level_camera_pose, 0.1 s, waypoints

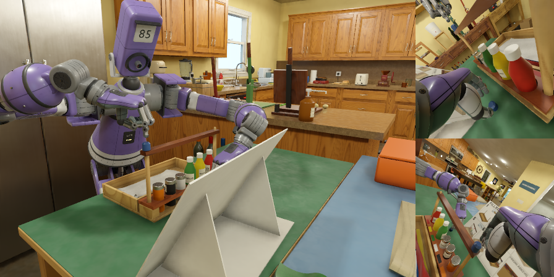R -165 175 700, 33 94 9, 94 -33 -3, 0, tips 21 44 80, 17 48 125, 6 44 75, -10 41 66. L 52 373 828, -5 100 -5, 80 7 59, 34, tips 15 -22 125, 24 -71 125, 6 -72 125, -10 -40 66. Base. Camera 424, 0 26 97, 100 -1 0
R459544425533594509594467497000t500500500i500500500m500500500r500500500 L513593457495600495580507559034t500500500i500500500m500500500r500500500 B500500500

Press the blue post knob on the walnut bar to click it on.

R459545425533594509594467498000t500501500
